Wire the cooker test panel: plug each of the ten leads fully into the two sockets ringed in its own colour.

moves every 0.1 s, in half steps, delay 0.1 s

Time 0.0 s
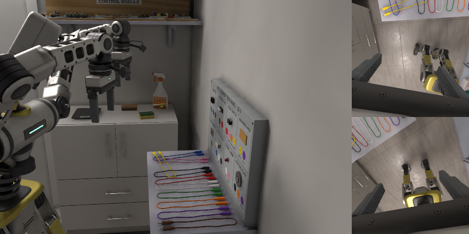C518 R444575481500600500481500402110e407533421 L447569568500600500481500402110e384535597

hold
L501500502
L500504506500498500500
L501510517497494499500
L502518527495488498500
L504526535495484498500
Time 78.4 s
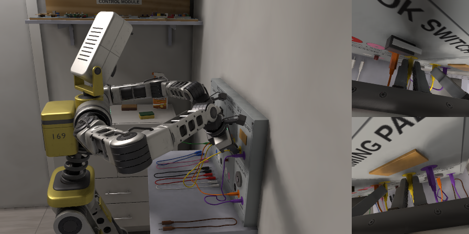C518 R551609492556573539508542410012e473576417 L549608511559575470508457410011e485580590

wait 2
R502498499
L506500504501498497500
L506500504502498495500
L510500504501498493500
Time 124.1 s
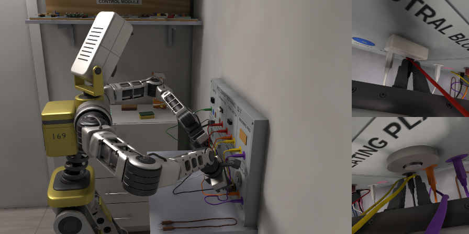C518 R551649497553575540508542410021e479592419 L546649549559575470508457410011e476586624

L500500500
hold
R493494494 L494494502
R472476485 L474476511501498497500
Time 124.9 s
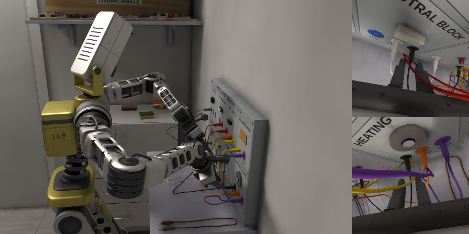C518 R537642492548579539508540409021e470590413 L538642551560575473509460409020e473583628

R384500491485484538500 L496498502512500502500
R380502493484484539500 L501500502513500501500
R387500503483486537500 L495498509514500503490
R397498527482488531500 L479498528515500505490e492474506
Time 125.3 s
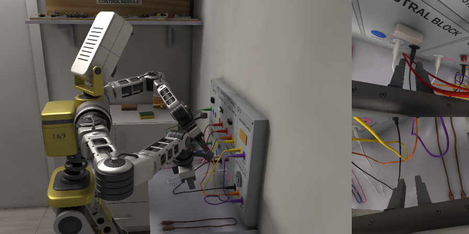C518 R512642490520592533508532406021e464589410 L537642552560578480509469405020e474580626

R415496556483492522500e572482538 L463498547515502505494e479474524
R445496581484496509500 L453496565513502505500e464478545
R472498596487500499500 L446496574512500508500e455478553
R484498604489500494500 L442496576510500509500e447482556
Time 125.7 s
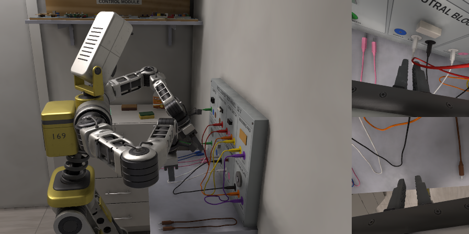C518 R496641504508597522509521403021e478586418 L529641564556582488509479403010e469575631

R490496603489502489500 L442496576510500509500e445488555
R493496604491502489500 L446500578512500508500e443492551
R498498600490502487500 L465516579514496507500e455498538
R513498583489502483500 L511530565516488502500
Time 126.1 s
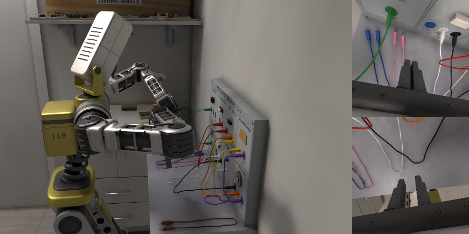C518 R494640526515598513509512401021e501580445 L517640580552585494510487401003e457572643

R528498558488500481500 L553544545516482498500
R535500527491500482500 L577552525515480494500
R532500509492500486500 L576554512511480491517
R520500502495500489500 L555550503508486493500e544526460
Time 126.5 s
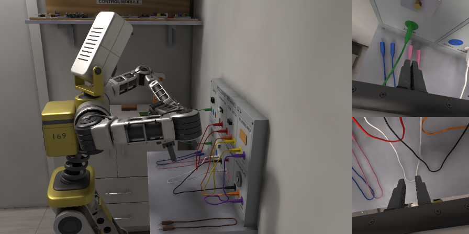C518 R500640537528596505509502400021e507577466 L528650589554584510522498403004e461576641

R512500502498500494500 L530542500505492496500
L513522499
hold
hold
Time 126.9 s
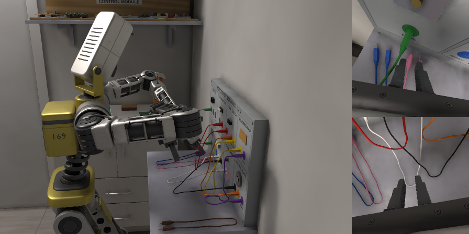C518 R502640537532595503509500400021e507576468 L534657589555582516528500404020e468581635

hold
hold
hold
L508520503500500500497
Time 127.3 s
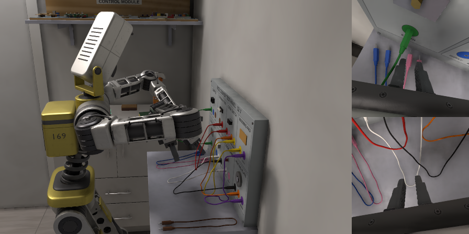C518 R502640537532595503509500400021e507576468 L534657589555582516527500404020e468581635

L514542507
L514548507
L510536504
L505520502
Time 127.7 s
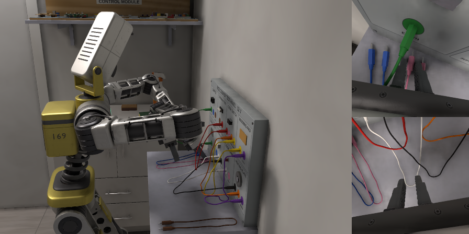C518 R502640537532595503509500400021e507576468 L537665591555582516528500404017e469585634

hold
hold
L500500500500500500483
hold
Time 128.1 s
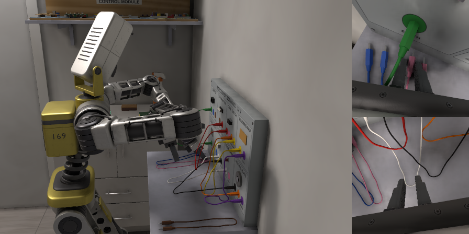C518 R502640537532595503509500400021e507576468 L537667591555582516527500404013e469587633

hold
hold
L497496499
L490474496
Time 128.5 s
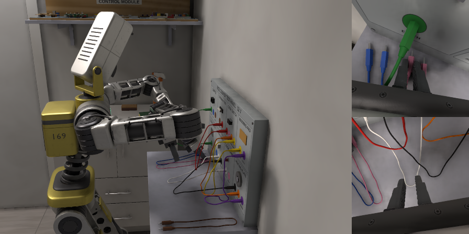C518 R502640537532595503509500400021e507576468 L537667591555582516527500404011e469587633

L479448491e490464508
L464428480e487452510
L455416475501500497500e484448509
L465406482500502496500e477446512
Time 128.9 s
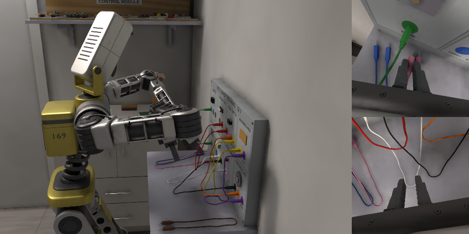C518 R502640537532595503509500400021e508576468 L531654588556582516527500404011e467580635

L478398489501504493500e473448513
L488394492501504493500e470446512
L491394493501504493500e471448508
L491394495501504493500e470452506
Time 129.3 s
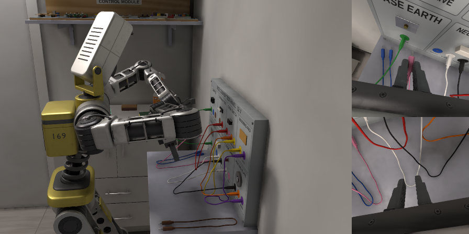C518 R502640537532595503509500400021e508576468 L526632585560578515525499403011e462569638

L491394495501504493500e468454507
L491392495503504490500e467456505
L491392493503504490500e468458502
L489394494501504491500e468460500
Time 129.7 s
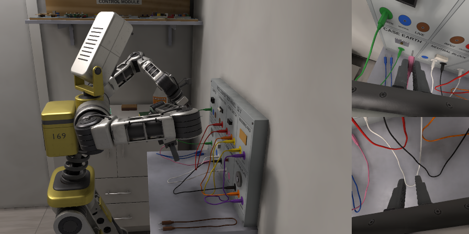C518 R502640537532595503509500400021e508576468 L524608584566574514521499402011e455559639

L489394494501504493500e469462498
L491394495503504492500e472466496
L491394493503504490500e474468495
L491394493501506491500e475468493
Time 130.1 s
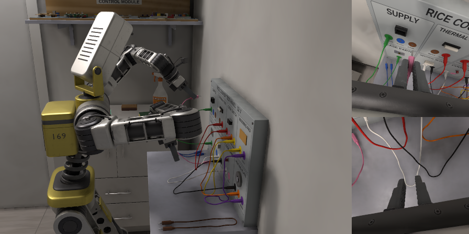C518 R502640537532595503509500400021e507576468 L522585583571570512518499402011e448550638

L491392495501504493500e477468490
L491392493501504491500e481470484
L491394493503504490500e482470483
L489394494503504490500e483470481
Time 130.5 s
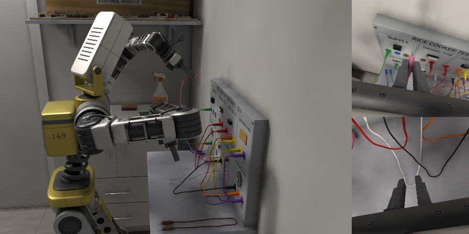C518 R502640537532595503509500400021e508576468 L520561581575565510514499401011e443543636

L489394494501504491500e485470478
L489394494501504493500e488472475
L491396493503504492500e490472471
L491412495501504493500e491476473
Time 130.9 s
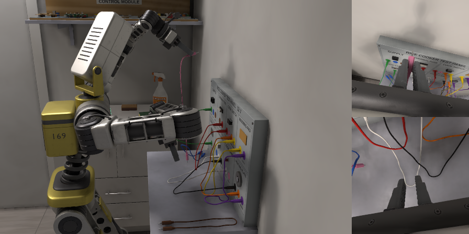C518 R502640537532595503509500400021e507576468 L517538580579560509511500401011e440537631

L494432496501504493500e492482480
L497464499
hold
hold
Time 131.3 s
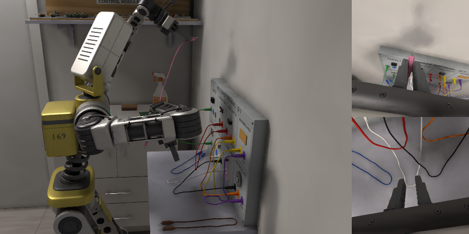C518 R502640537532595503509500400021e507576468 L516526579582557507509500400011e438533627

hold
L500500500
hold
hold
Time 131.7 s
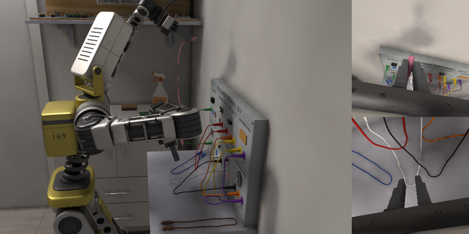C518 R502640537532595503509500400021e507576468 L516526579582557507509500400011e438533627

hold
hold
hold
hold
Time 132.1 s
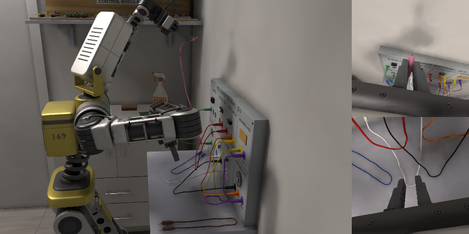C518 R502640537532595503509500400021e507576468 L516526579582557507509500400011e438533627

hold
hold
hold
hold
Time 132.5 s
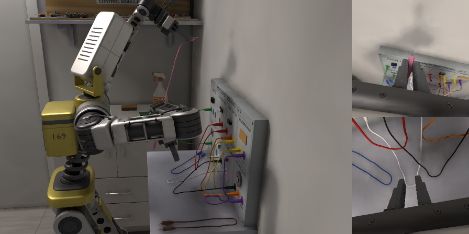C518 R502640537532595503509500400021e507576468 L516526579582557507509500400011e438533627

hold
hold
hold
hold
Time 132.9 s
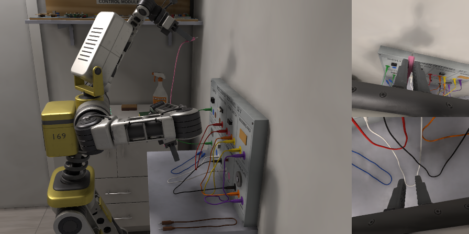C518 R502640537532595503509500400021e507576468 L516526579582557507509500400011e438533627

hold
hold
hold
hold
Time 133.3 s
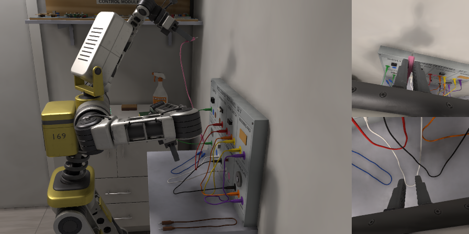C518 R502640537532595503509500400021e507576468 L516526579582557507509500400011e438533627

hold
hold
hold
hold
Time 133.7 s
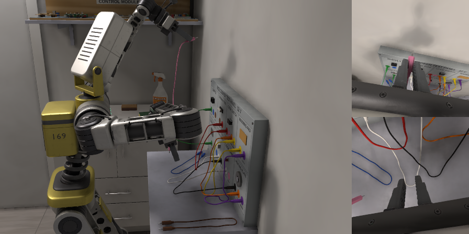C518 R502640537532595503509500400021e507576468 L516526579582557507509500400011e438533627

hold
hold
hold
hold
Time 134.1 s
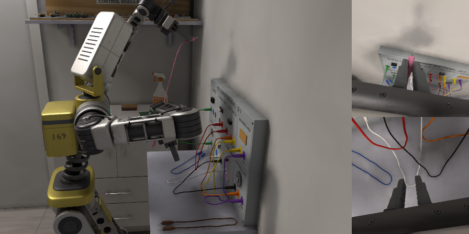C518 R502640537532595503509500400021e507576468 L516526579582557507509500400011e438533627

hold
hold
hold
hold
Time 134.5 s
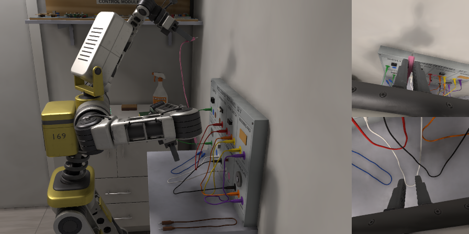C518 R502640537532595503509500400021e507576468 L516526579582557507509500400011e438533627

hold
hold
hold
hold
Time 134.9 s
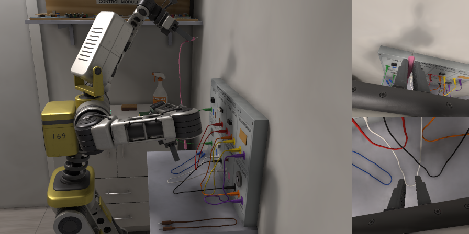C518 R502640537532595503509500400021e507576468 L516526579582557507509500400011e438533627

hold
hold
hold
hold
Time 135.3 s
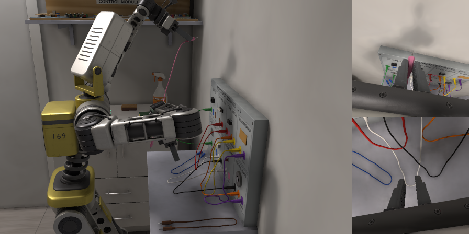C518 R502640537532595503509500400021e507576468 L516526579582557507509500400011e438533627

hold
hold
hold
hold
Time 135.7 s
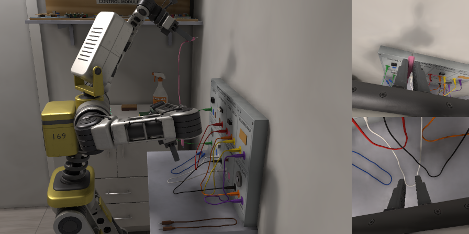C518 R502640537532595503509500400021e507576468 L516526579582557507509500400011e438533627

hold
hold
hold
hold
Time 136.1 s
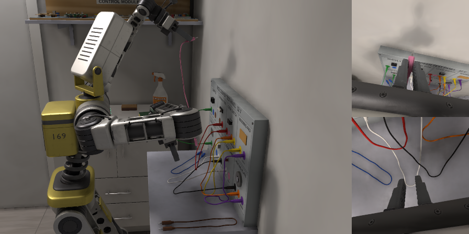C518 R502640537532595503509500400021e507576468 L516526579582557507509500400011e438533627

hold
hold
hold
hold
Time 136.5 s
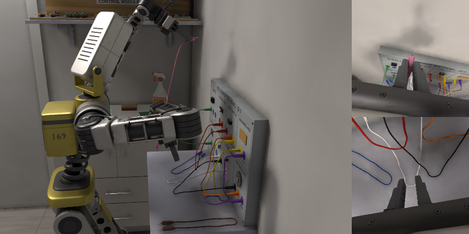C518 R502640537532595503509500400021e507576468 L516526579582557507509500400011e438533627

hold
hold
hold
hold
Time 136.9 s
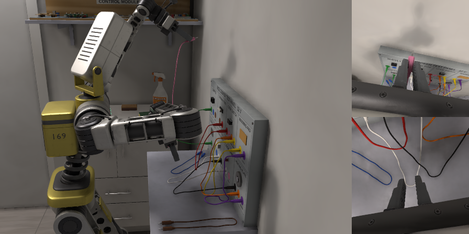C518 R502640537532595503509500400021e507576468 L516526579582557507509500400011e438533627

hold
hold
hold
hold
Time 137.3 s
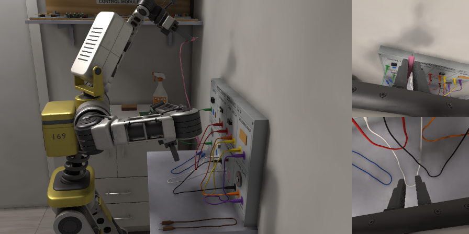C518 R502640537532595503509500400021e507576468 L516526579582557507509500400011e438533627

hold
hold
hold
hold
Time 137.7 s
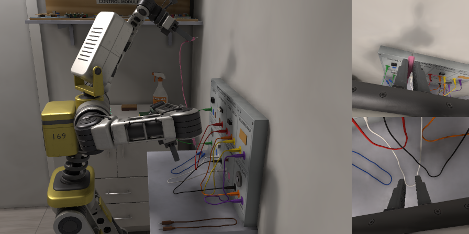C518 R502640537532595503509500400021e507576468 L516526579582557507509500400011e438533627

hold
hold
hold
hold
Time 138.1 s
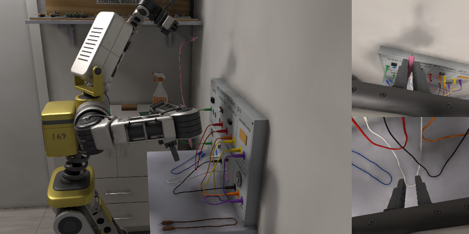C518 R502640537532595503509500400021e507576468 L516526579582557507509500400011e438533627

hold
hold
hold
hold
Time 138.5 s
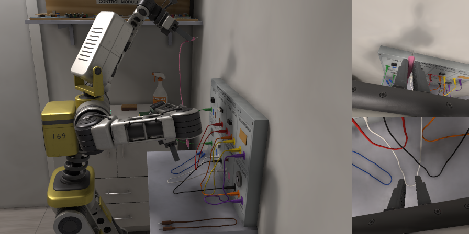C518 R502640537532595503509500400021e507576468 L516526579582557507509500400011e438533627

hold
hold
hold
hold
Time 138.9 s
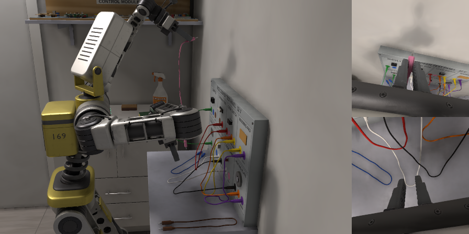C518 R502640537532595503509500400021e507576468 L516526579582557507509500400011e438533627

hold
hold
hold
hold
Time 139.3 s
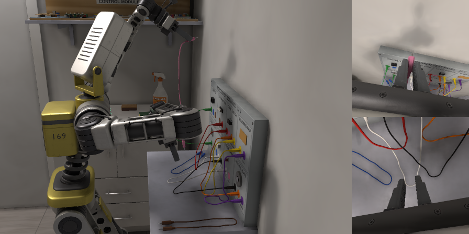C518 R502640537532595503509500400021e507576468 L516526579582557507509500400011e438533627

hold
hold
hold
hold
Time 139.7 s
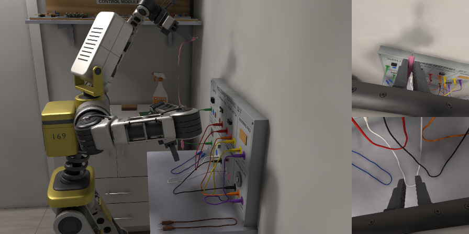C518 R502640537532595503509500400021e507576468 L516526579582557507509500400011e438533627

hold
hold
hold
hold
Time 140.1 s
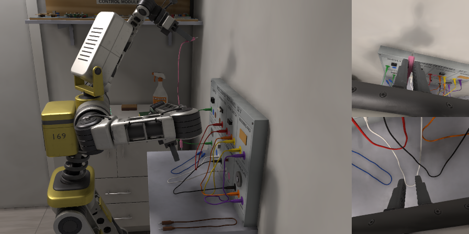C518 R502640537532595503509500400021e507576468 L516526579582557507509500400011e438533627

hold
hold
hold
hold
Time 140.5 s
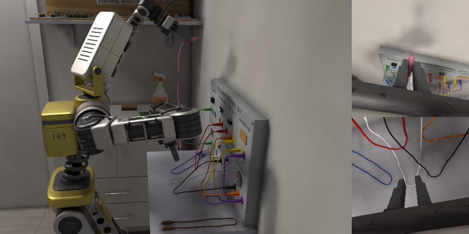C518 R502640537532595503509500400021e507576468 L516526579582557507509500400011e438533627

hold
hold
hold
hold
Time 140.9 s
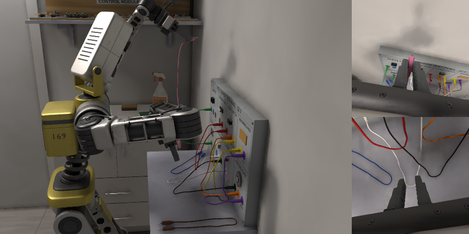C518 R502640537532595503509500400021e507576468 L516526579582557507509500400011e438533627

hold
hold
hold
hold
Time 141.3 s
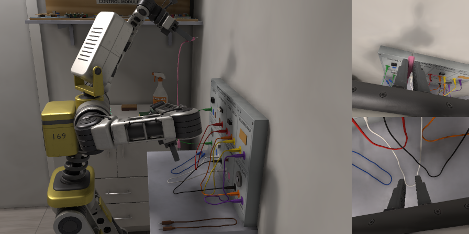C518 R502640537532595503509500400021e507576468 L516526579582557507509500400011e438533627

hold
hold
hold
hold
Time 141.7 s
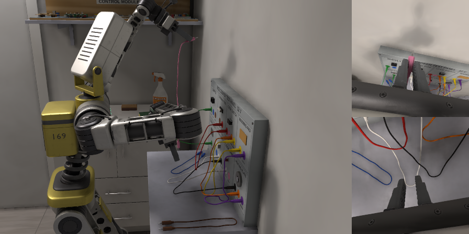C518 R502640537532595503509500400021e507576468 L516526579582557507509500400011e438533627

hold
hold
hold
hold
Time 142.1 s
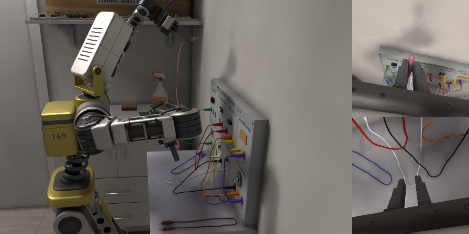C518 R502640537532595503509500400021e507576468 L516526579582557507509500400011e438533627

L502526510
L501552519
L501566519499500503500
L500570511499500507500
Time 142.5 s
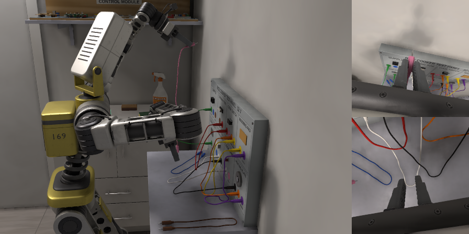C518 R502640537532595503509500400021e507576468 L516533582582557507509500400011e438535630

L495572504499500509500e497518525
L486570502500500511500
L463566500499500513500
L443566498498500516500
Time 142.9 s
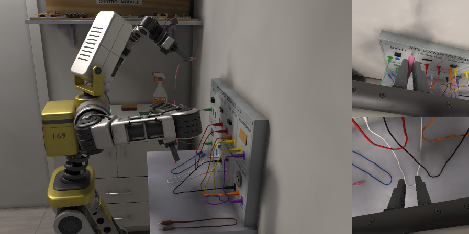C518 R502640537532595503509500400021e508576468 L514548582578563507509500400011e438540636

L435564499499500518500
L436566498499500518500
L442574502499500518500e480516521
L453582506499500518500e483520522
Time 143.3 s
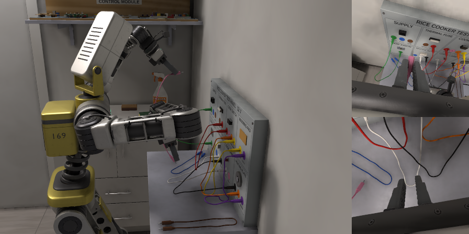C518 R502640537532595503509500400021e508576468 L500563582569572506509500400011e434544641

L469590513499500518500e493530525
L482600518498500516500e500538526
L491604521498500516500e502542527
L496604523497500514500e503542523
